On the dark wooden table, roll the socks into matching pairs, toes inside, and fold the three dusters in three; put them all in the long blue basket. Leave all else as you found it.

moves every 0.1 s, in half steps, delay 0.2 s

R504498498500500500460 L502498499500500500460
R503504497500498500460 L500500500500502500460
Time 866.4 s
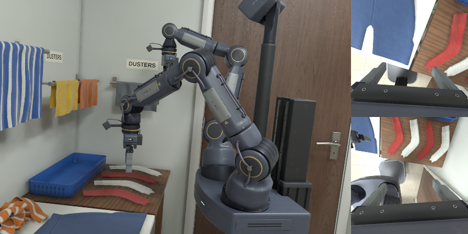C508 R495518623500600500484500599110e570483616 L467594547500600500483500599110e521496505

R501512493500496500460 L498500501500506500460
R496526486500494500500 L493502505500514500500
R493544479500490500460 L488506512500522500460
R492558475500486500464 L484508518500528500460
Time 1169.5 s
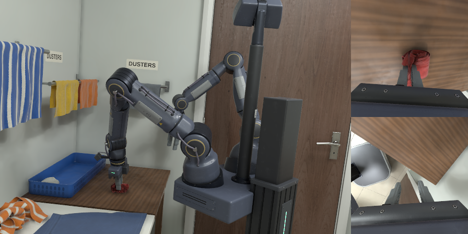C508 R507596648490599514444483581040e572487644 L452635604506596528518471594008e459516541

L498450501509478501500
L496450502511476500500
L498460501508480499500
L500474500504486498500
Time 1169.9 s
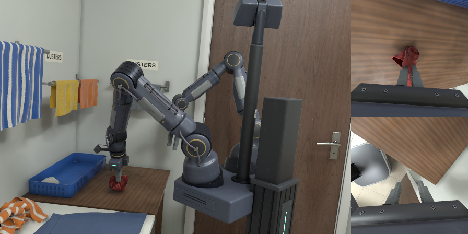C508 R507596648490599514444483581040e572487644 L451624604502594535507465594008e466508535

L500486500
hold
hold
hold
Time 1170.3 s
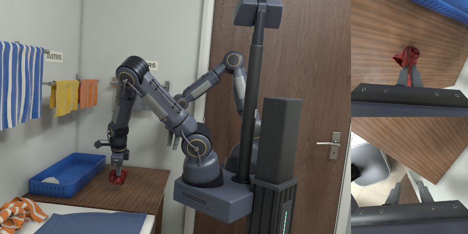C508 R507596648490599514444483581040e572487644 L450619604500593537499463593008e469506534

L502498499503498501500
hold
hold
hold
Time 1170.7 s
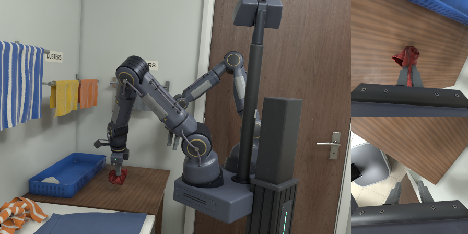C508 R507596648490599514444483581040e572487644 L450619604500593537499463593008e469506533

hold
hold
hold
hold
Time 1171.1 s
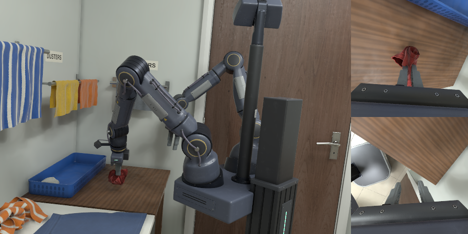C508 R507596648490599514444483581040e572487644 L450619604499593538498462593008e469506533

hold
L501496502500496500500
L496494502500490500500
L489488505503480501500
L481482506505472502500
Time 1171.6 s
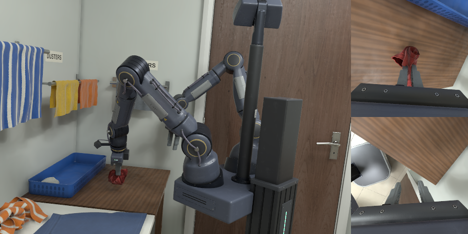C508 R507596648490599514444483581040e572487644 L450619604499593538497462593008e469506533

L477478508505466502500
L475478508505464502500
L475476508506462504500
L475476507506460504500
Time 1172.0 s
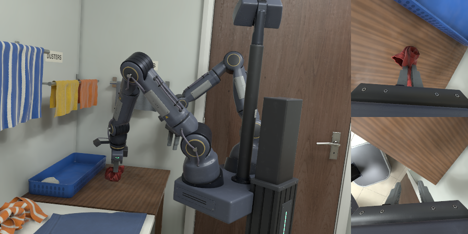C508 R507596648490599514444483581040e572487644 L446616605490591539479460589008e472502536

L476478506505462502500
L475478507505462502500
L473478507506462504500
L473480507506462504500
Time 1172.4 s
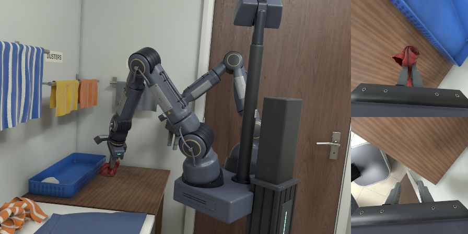C508 R507596648490599514444483581040e572487644 L439611607477589538455455577008e478496545

L469484509506462504500
L463486509505462507500
L457488512504462509500
L455490513504462509500
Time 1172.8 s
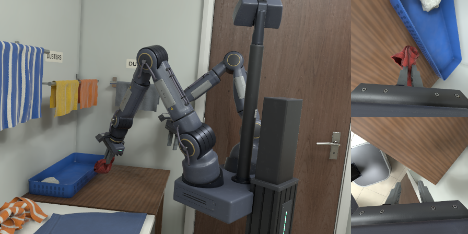C508 R507596648490599514444483581040e572487644 L433608609465587534438451561008e485492557

L457490512504462509500
L456490510506462508500
L456490510506464508500
L456492510504464509500
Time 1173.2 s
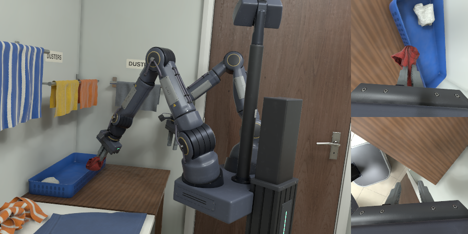C508 R507596648490599514444483581040e572487644 L423606612452584526427445542008e491493574

L456492510504464509500
L456492510504464509500
L451500508503470507500
L447508508502478504500e480536535
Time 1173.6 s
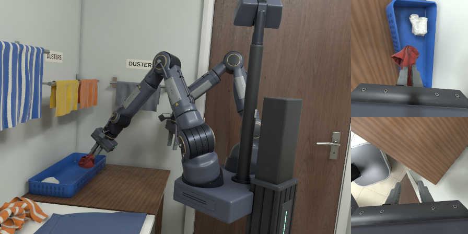C508 R507596648490599514444483581040e572487644 L415605614443580516423441523008e495496586

L439516504503486501500e456536514
L434520504502490499500e446538506
L433522505500492500500e445542504
L433522505500492500500e444544502
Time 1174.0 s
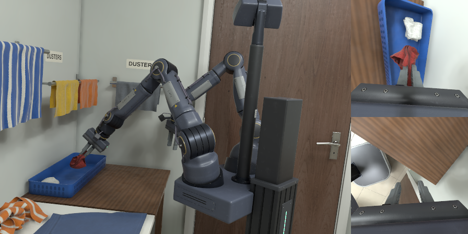C508 R507596648490599514444483581040e572487644 L401608616439579508422439511008e490506595

L434524504502492499500e445546499
L439524504502494499500
L447528503
L453528503499498498500
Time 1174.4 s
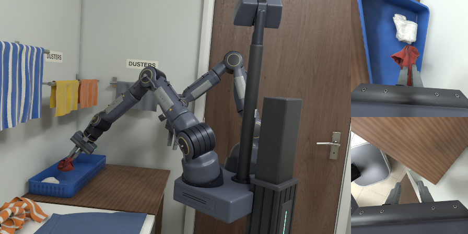C508 R507596648490599514444483581040e572487644 L389613617440580505421440507008e482512595

L462528503
L462528503501500497500
L464528502501500497500
L466524502501500497500
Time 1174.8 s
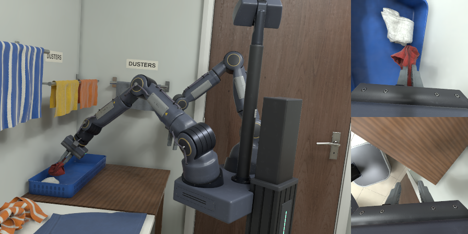C508 R507596648490599514444483581040e572487644 L380619618441580504420441507008e473521594

L477520501
L487510501
L496502502
hold
